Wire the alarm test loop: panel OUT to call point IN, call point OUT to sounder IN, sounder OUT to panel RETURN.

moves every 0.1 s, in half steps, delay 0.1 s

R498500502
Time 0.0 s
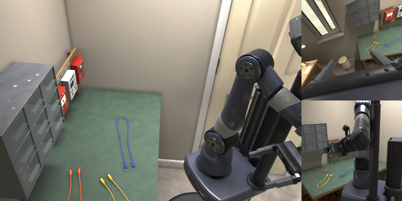C537 R586659378408537491493506600110e587603440

B499498496
B496493485
B493486470
B489479456
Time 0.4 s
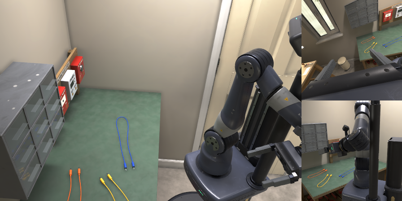C537 R583659382407537495497506600110e587603444

B486474444
B483470434
B482468430
B481467428
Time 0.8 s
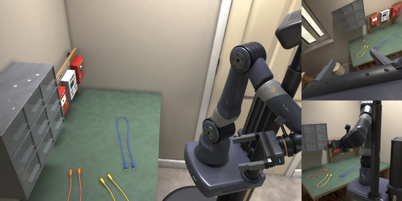C537 R572659397408537510514506599110e586603455

B482468429
B484471435
B486475444
B488479453
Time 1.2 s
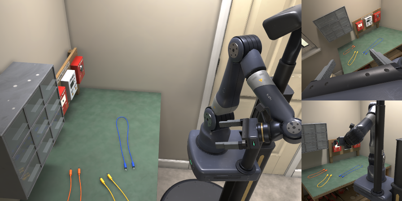C537 R562659420412537531535506593110e589603476

B492485467
B496492482
hold
hold
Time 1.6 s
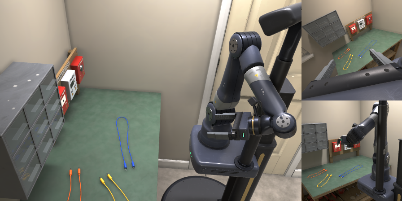C537 R560659427414537536541506591110e591603481

hold
hold
hold
R481512507504504499494
R461524510508510499487
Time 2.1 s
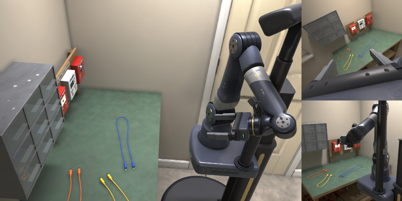C537 R560659427415537537541506591110e591603480

R439538511512514498500
R425548513514518496493
R417554514515520494500
R417554514515520492494
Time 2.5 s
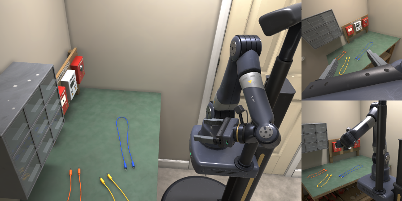C537 R546668429421535550552496585090e589604471

R416558517511520490500
R414558517509518491493
R415556515507516491500
R415558513504516489494
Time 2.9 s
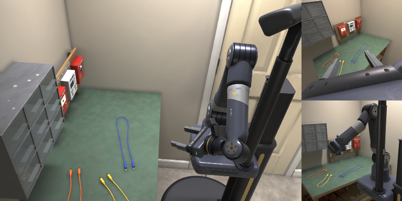C537 R527681432432535564563485576077e580608459

R415558513501516490500
R413560513499514490493
R415558513497512492500
R417558510497512492494
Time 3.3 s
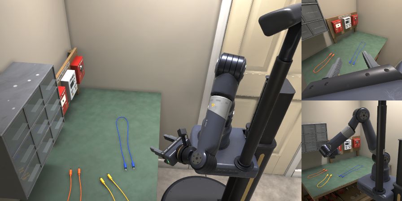C537 R509694435443539572571479568064e568615449

R415560511495510493500
R415560511493508493493
R415558511491506495500
R414558509489504496493
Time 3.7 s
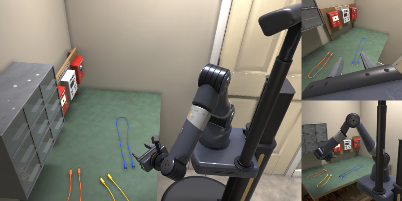C537 R490707437451545575575478563051e553623444

R414558509490504498500
R414558509490504498500
R412560509490502499500
R414560509488500500500
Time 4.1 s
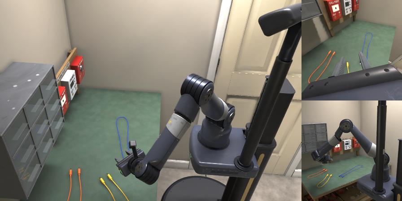C537 R472720439455552573577480561044e540634441

R412560509488500502500
R412560507488500502500
R414560507488498504500
R414558509486498504500
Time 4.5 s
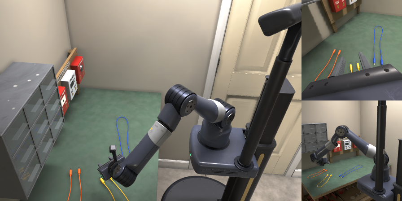C537 R453734441456557569577485562044e527646442

R414560509487498506500
R414560509487496508500
R418558508489496508500
R428552507489496508500
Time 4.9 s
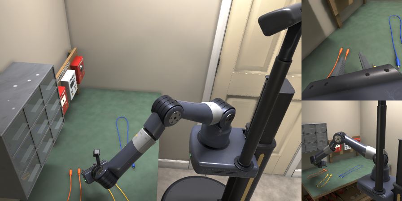C537 R434747443452561563577494564044e517661444

R448540506
R468526505495498505500
R484514502
hold
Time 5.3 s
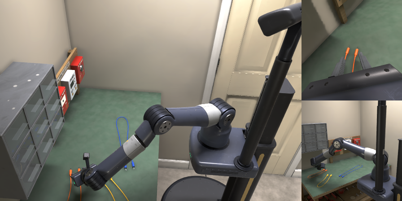C537 R424756445450562560577500564044e513670445

hold
hold
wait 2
R504496501
hold
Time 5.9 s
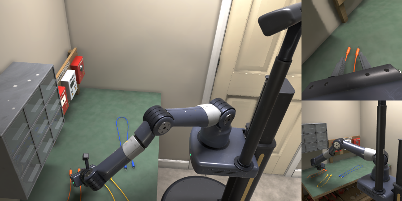C537 R424756444449562560576500565044e513670445

R502496502
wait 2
R503506518500498500494
R503516534500496500500
R500526540500494500500
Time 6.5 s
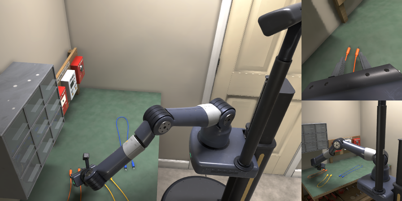C537 R424757447449562559576500566038e512668447

R493530535500494500500
R490530530
R489524522
R492518515
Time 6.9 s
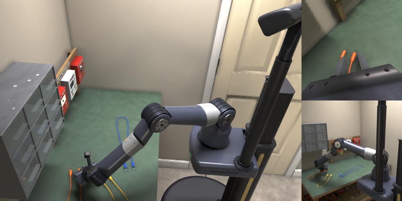C537 R422763453447562558573500568038e510671450

R495514509
R497506505
hold
R501502504500500500463
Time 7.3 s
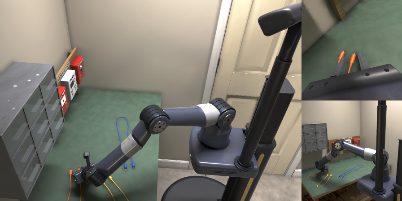C537 R421766455447562557573500568038e509673450

hold
hold
hold
hold
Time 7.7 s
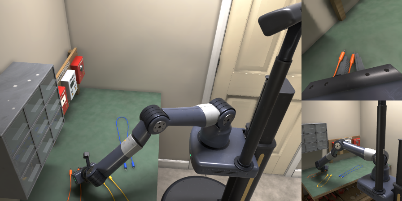C537 R421766455447562558573500568013e509673450

hold
R501490506500498500500
R498470512500496502500
R490446528499492506500
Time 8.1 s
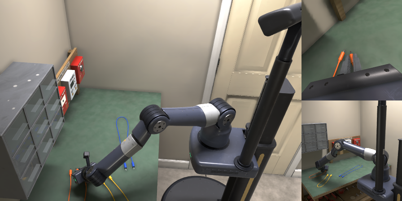C537 R421765456446562557573500569011e509671451

R481432549499486510500
R476432568501480510500
R473432579501478510500
R476436582499478510500
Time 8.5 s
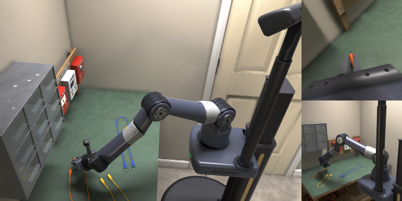C537 R416751467436558550564504577011e510656461

R478440584499476510500
R483444587499476506500
R485446591497478505500
R489450593496480503500
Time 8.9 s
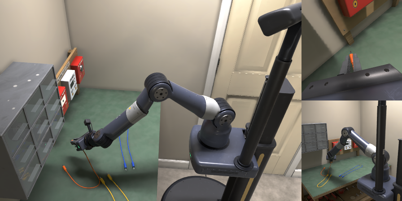C537 R411739485425555538549508587011e513644477

R493454592496480503500
R498456597498478500500
R504462596499480496500
R506466598499482494500
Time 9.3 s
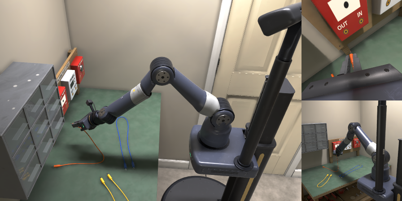C537 R410730505420555524535510593011e517636493

R508470598501482494500
R511474600503482493500
R511476603503482492500
R511482600503484492500
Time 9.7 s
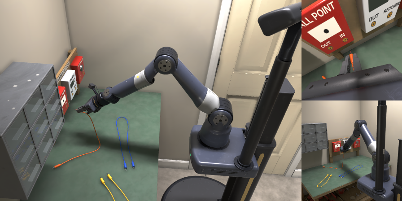C537 R411724526421560514523508597011e521633507

R507484600505484491500
R495488592507486493500
R482492571508490497500
R473496548508494499500
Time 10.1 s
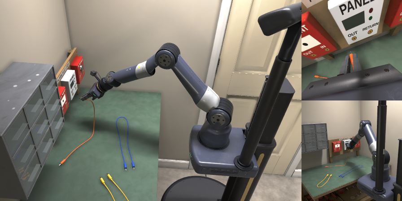C537 R411721547423564507512503599011e522637517

R469494525505496503500
R477494509503498504500
hold
hold
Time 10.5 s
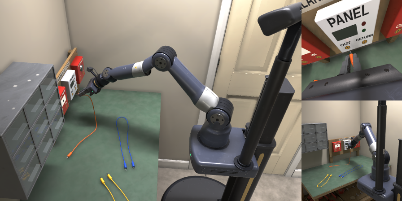C537 R406721552423563507509500600011e519641519

R502498500
hold
R499496496500496500500
R495494491499492496500
R493492491499492496500
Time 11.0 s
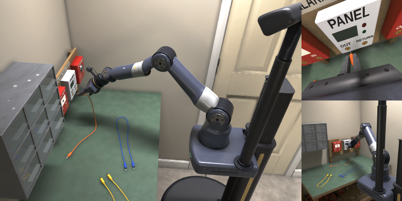C537 R405720552423563506508500600011e519642520

R491494495
R492498499
R492498499
R490498499
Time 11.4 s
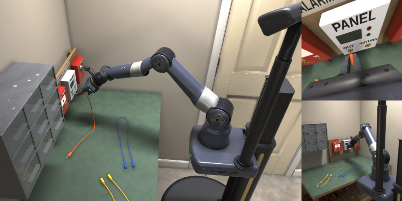C537 R403720551424564504505500600011e518643520

R488496500
R486498500
R482500501
R480502501
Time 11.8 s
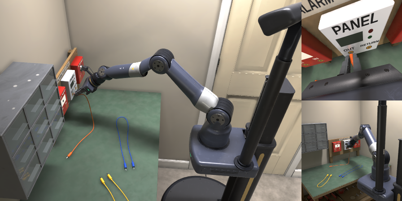C537 R401720551424565503505500600011e516646520

R476504502
R474504500
R480504501
R488500500
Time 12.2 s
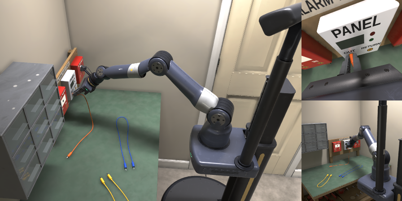C537 R399720551424565503505501600011e515648520

R496498501
R502496500
R502496500500500502500
hold
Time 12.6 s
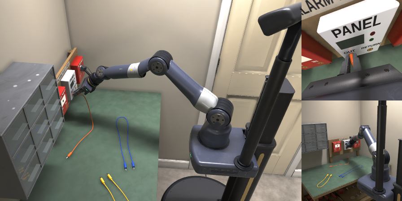C537 R399720551424565504505500600011e516646520

hold
R500496500500500502511
hold
hold
R504500499500500500500
